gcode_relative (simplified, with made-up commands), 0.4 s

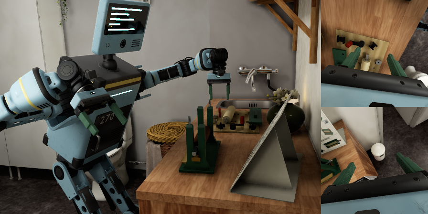R 463 -442 1139, 70 -5 -71, -8 -100 0, 110. L 492 370 1071, 0 0 -100, -97 -23 0, 72. Base. Camera 1073 -1136 1381, -51 83 -21, 86 52 -6

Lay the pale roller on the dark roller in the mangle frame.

T2 G91 G1 X-14.0 Y97.4 Z-15.6 A-0.2 B0.0 C-0.6 S72.1
